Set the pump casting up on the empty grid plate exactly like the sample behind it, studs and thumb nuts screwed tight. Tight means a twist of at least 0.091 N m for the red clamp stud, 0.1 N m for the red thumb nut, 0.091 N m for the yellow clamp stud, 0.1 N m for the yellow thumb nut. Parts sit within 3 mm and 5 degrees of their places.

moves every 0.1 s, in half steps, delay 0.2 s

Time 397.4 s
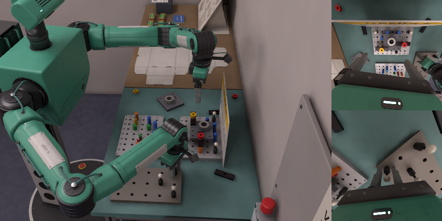C541 R502754450500600500444500417025e433696388 L528701506500600501476500403110e498683587

hold
hold
hold
R497484501
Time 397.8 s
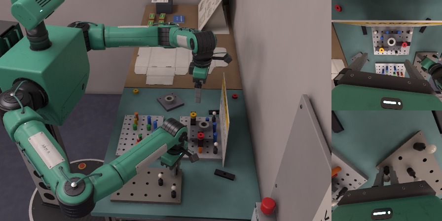C541 R502754450500600500444500417016e433696388 L528701506500600501476500403110e498683587

R498468503
R496446514500496500500
R491434530500490500500
R481442561500484500500
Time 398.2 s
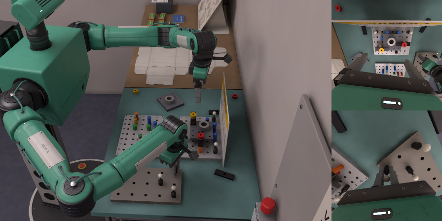C541 R502747451500600500445500416016e434693388 L528701506500600501476500403110e498683587

R473458594500480500500
R471476609500480500500
R471490613499480502500
R469498617500478500500
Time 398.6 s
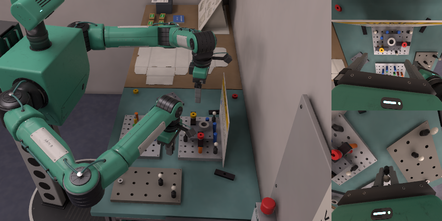C541 R497738469500600500458500409016e441690395 L528701506500600501476500403110e498683587

R469498617500478500500
R468498614500480500500
R470500615500480500500
R470504615500478500500
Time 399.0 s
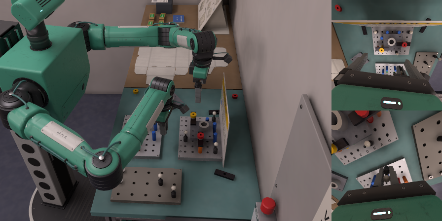C541 R491738495500600499473499404016e453690411 L528701506500600501476500403110e498683587

R470510611502478501500
R473526594503482499500
R481542570501484498500
R488542539500490500500
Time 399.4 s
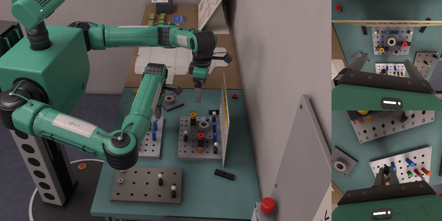C541 R484741519500600499488499401016e462692430 L528701507500600500476500403110e498683587

R493534515502496501500
R496518502503498499500
hold
hold
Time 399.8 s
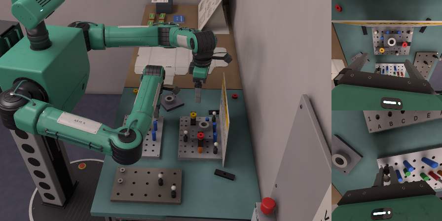C541 R483749525500600500494500400016e463697434 L528701506500600500476500403110e498683587

hold
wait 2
R499498497
R498498496
hold
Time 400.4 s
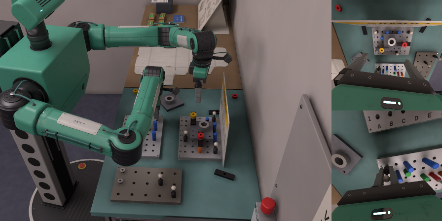C541 R483749524500600500494500400016e463697434 L528701506500600500476500403110e498683587

hold
hold
R497504501
R497512501
R498518499
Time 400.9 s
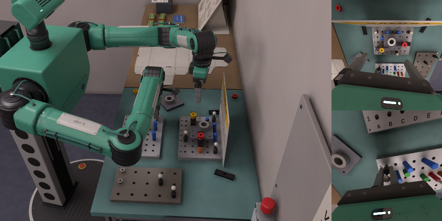C541 R483749524500600500494500400016e463697434 L528701506500600500476500403110e498683587

R498520499
R498512499
hold
R498500499
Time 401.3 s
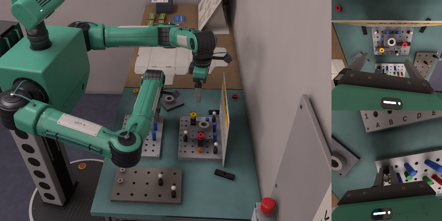C541 R483753524500600500494500400016e462699434 L528701506500600500476500403110e498683587

hold
L496498502
L491498515e500490519
Re500500500 L482498534e499480544
R497500501498500499500 L469496558e493470577
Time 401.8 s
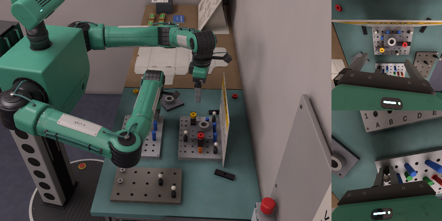C541 R483753524500600500494500400016e462699433 L528701508500600501476500403110e498682589

R497500501498500499510 L457496582e485452601
R497500501500500500509 L450496598e473442622
R497496501 L444496607e460432623
R497482498 L442496607e452448618
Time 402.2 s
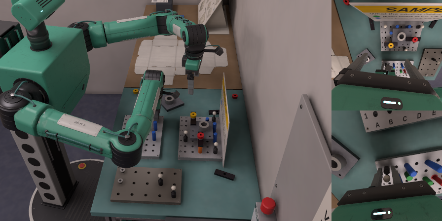C541 R483753524500600500494500400025e463698434 L520701525501600500476500403110e494672611

R497460498 L443494608e450484610
R498434499 L444494607e447508606
R498414492 L444498607e443512597
R500412462 L450500598
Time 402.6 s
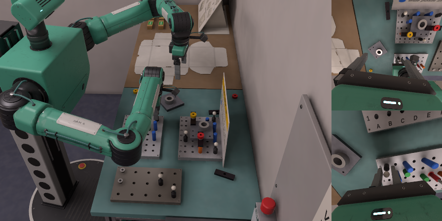C541 R483745524500600500494500400025e463694433 L508701549501600500476500403110e482667637

R501424426 L456504583
R504452397 L468510556
R506480382500500500504 L480514530
R508496379 L491510511
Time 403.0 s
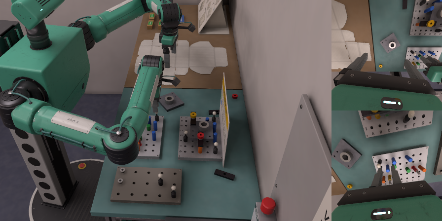C541 R484729510500600500494500400025e459686421 L499702567501600500476500403110e470670653

R507498380
R505498381
R505498381 L497498501
R506498379
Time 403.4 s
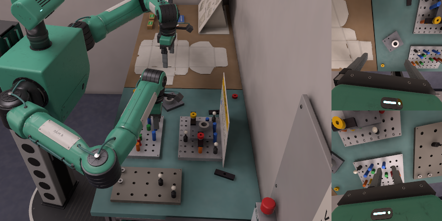C541 R486729483500600500494500400029e446686400 L498704569500600500476500403110e468671655

R506500379499500502500
R506502379
R507506385
R505522400
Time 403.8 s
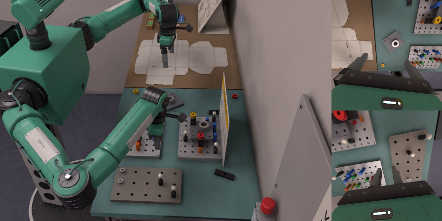C541 R488729456499600500494500400029e430687385 L498704569500600500476500403110e468671655

R503540422
R502542454
R501532482
R500518496
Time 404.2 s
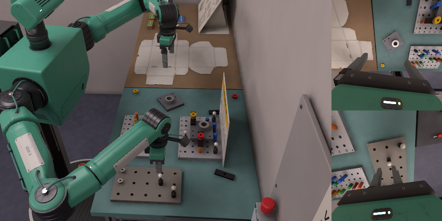C541 R489736439499600500494500400029e420690378 L498704569500600500476500403110e468671655

hold
hold
R497498501
hold
hold
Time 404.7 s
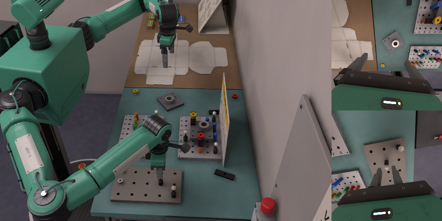C541 R489739438499600500494500400029e419691378 L498704569500600500476500403110e468671655

L497498501
L496496500
hold
L497498501
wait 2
R497518501 Le503508495
R497538501
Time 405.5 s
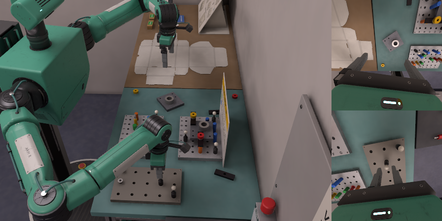C541 R489739438499600500494500400029e419691378 L498703569500600500476500403110e468671655

R497550501
R498552499
R497546501
R497530501
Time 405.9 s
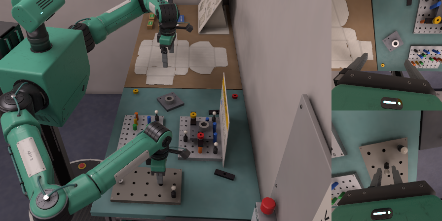C541 R489749438499600500494500400029e419697378 L498703569500600500476500403110e468672655

R497514501
hold
hold
R498498499501500498471
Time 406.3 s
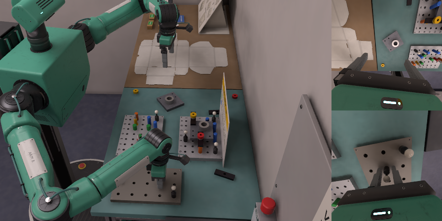C541 R489754438499600500494500400029e418698378 L498703569500600500476500403110e468672655

hold
R499498502500500500500
R499498502
hold
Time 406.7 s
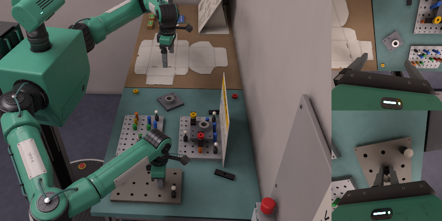C541 R489754438500600500494500400017e418698378 L498703569500600500476500403110e468672655

hold
R498482499
R496464502
R489444514
R477430530
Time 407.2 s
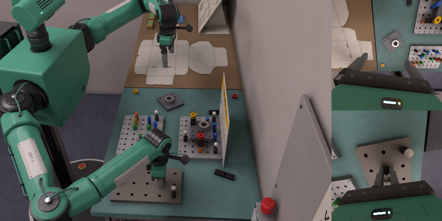C541 R489751438500600500494500400016e418697378 L498703569500600500476500403110e468672655

R458442561
R440464590
R433482602e538492523
R430494603e546498533
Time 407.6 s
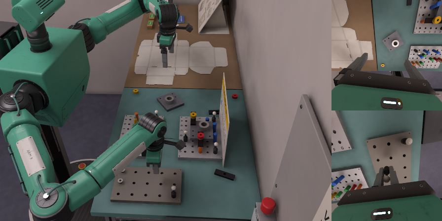C541 R482739449500600500494500400016e422693380 L498703569500600500476500403110e468672655

R429500605
R429502605
R432502604
R433508602
